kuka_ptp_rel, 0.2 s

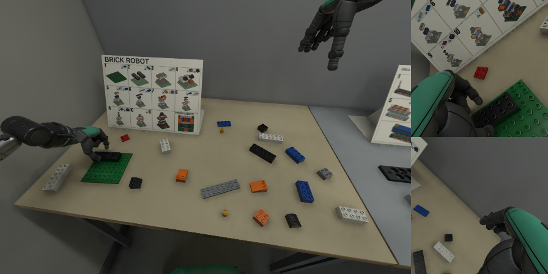R joints 76 46 -24 107 58 -115 32, 493 -267 366, 0 0 -100, 100 0 0, 96, tips 15 -12 123, 21 106 124, 4 106 125, -13 107 122, -28 104 102. L joints 13 67 -12 110 57 -59 17, 494 351 49, 0 -1 -100, -99 15 0, 21, tips 16 -22 124, 15 -72 125, 6 -43 72, -10 -40 63, -22 -40 57. Torso joints 275. Base. Head -2 40. Camera 125 -3 482, 71 -3 -71, -4 -100 0

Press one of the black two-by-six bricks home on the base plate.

L: PTP_REL {A1 0.92, A2 0.55, A3 -0.23, A4 -2.28, A5 7.11, A6 1.44, A7 -10.94}
L: GRIP(20.7)
L: SET_ring({ring_x 0.0, ring_y 0.0, ring_z 2.1})
